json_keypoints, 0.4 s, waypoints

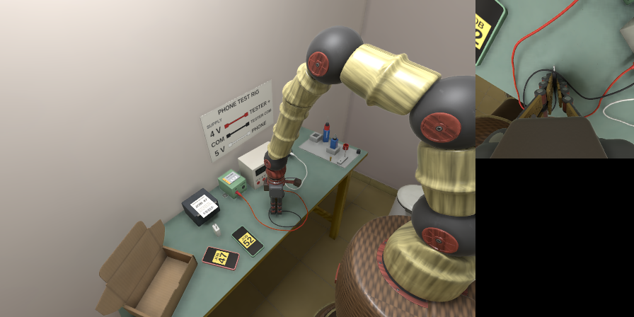R 482 -166 19, 2 1 -100, 39 -92 0, 8. Base. Camera 203 426 844, 46 -63 -63, -86 -49 -14
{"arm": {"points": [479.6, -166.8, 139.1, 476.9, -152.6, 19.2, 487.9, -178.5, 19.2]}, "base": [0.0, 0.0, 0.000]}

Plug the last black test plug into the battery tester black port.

{"arm": {"points": [452.1, -178.1, 160.4, 449.9, -165.7, 40.4, 459.6, -188.5, 40.4]}, "base": [0.1, -0.1, 0.000]}
